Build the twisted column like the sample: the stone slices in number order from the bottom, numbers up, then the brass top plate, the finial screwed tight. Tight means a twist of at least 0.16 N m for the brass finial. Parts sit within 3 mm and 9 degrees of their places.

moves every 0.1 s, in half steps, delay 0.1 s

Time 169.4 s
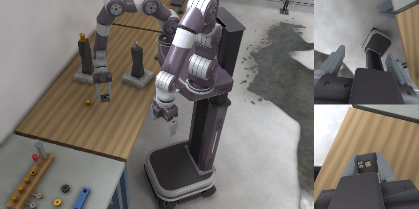C545 R444771542515574434403499477044e459663586 L516729452500600500438500579094e544624494

R532434605500504497500
R534434601502510499500
R537432599502516499500
R540430597500524497500
R542428593500532497500
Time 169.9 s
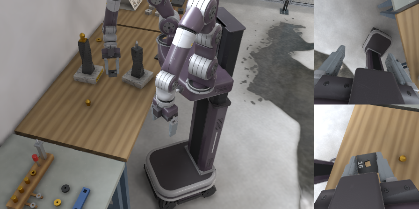C545 R453752570505574433400499491044e473644606 L516729452500600500438500579094e544624494

R546426588500540497500
R549426585499546498500
R551426584500552500500
R553428583502554499500
R554448585500550497500
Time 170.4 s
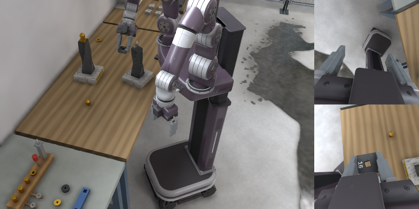C545 R465732594474574438407498537044e505626614 L516729452500600500438500579094e544624494

R554472585500542497500
R546500573500530497500
R537522557500520497500
R525524541500512497500
R516516525500506497500
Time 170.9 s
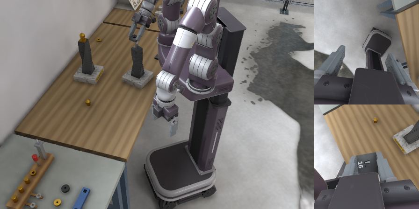C545 R477732612459574446421500561044e514625619 L516729452500600500438500579094e544624494

R508508511
R505502504
hold
hold
hold
hold
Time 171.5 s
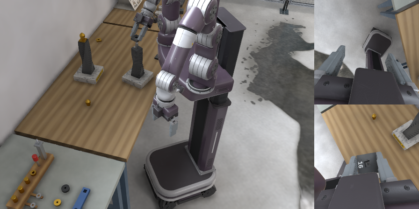C545 R478733613459574447421500561044e514626621 L516729452500600500438500579094e544624494

R499500498
hold
hold
R500498500
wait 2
R502506499500502500500
R502516499498502501500
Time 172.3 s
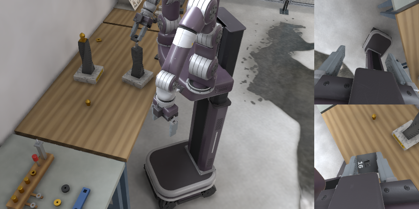C545 R478733613459574447421500561044e513626621 L516729452500600500438500579094e544624494

R500522500e495518516 Le500498500
R501524502e493518515
R500532500e489522523 Le500498500
R500538500
R500538500
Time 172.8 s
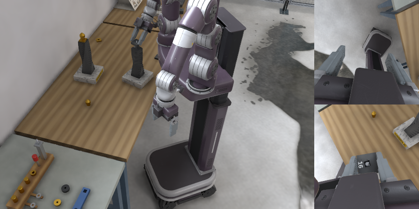C545 R478742613458573446421500562044e510633628 L516729452500600500438500579094e544624494

R500534500502500499517
R500518500
hold
R502498499
hold
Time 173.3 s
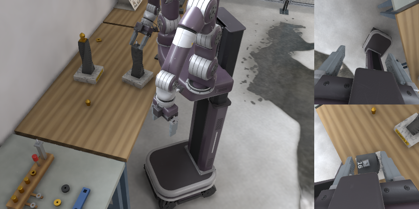C545 R478746613458574447421500562061e508636632 L516729452500600500438500579094e544624494

hold
hold
R511486515
R522474534500504500500
R527484557500520500500
R525502576500538500500
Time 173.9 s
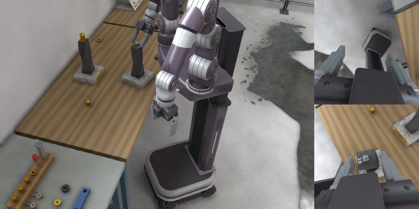C545 R481743618456574449423500564061e513634632 L516729452500600500438500579094e544624494

R512526578500550500500
R500546574500556500500
R496552572500560500500
R497554571502560499500
R499554570502560499500
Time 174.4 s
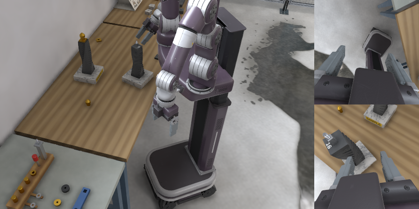C545 R482753639436573475464500593061e521644644 L516729452500600500438500579094e544624494

R500552569502562499500
R504550566502562499500
R507550564502562499500e497546500 Le500498500
R509548560502562499500
R510546555500562497500
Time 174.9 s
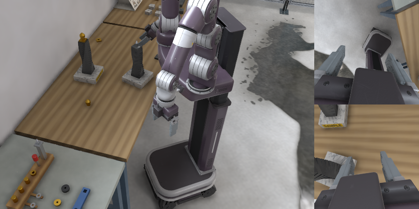C545 R482768657433573513520501598061e521658647 L516729452500600500438500579094e544624494

R514542549500562497500
R519540543503562498500
R523538535502562499500
R526536528500562497500
R530532521500560497500
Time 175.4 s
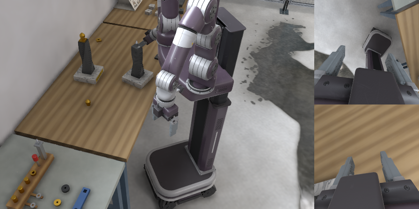C545 R487779669452574547570501571061e512669647 L516729452500600500438500579094e544624494

R532528514502560499500
R537526503500562500500
R539524496499562498500
R543522491500562497500
R543520488502562499500
